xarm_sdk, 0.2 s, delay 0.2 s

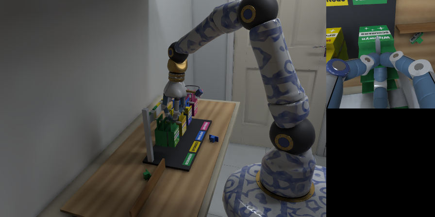R 461 -144 209, 8 13 -99, 51 85 15, 2, tips 0 -9 146, 7 3 146, -9 5 148. Base. Camera 124 694 673, 37 -83 -42, -92 -38 -7
arm.set_servo_cartesian([461.1, -144.0, 209.3, 171.2, 0.3, 149.2])
arm.set_gripper_position(10)
arm.move_thumb(0.0, -8.6, 146.0)
arm.move_index(6.8, 2.8, 146.1)
arm.move_middle(-9.1, 5.0, 147.5)
base.move(0.0, 0.0, 0.0)

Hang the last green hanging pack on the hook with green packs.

arm.set_servo_cartesian([461.1, -144.0, 209.1, 171.1, 0.5, 149.1])
arm.set_gripper_position(47)
arm.move_thumb(0.0, -11.0, 146.2)
arm.move_index(9.9, 5.0, 146.3)
arm.move_middle(-12.5, 6.8, 147.9)
base.move(0.0, 0.1, 0.0)
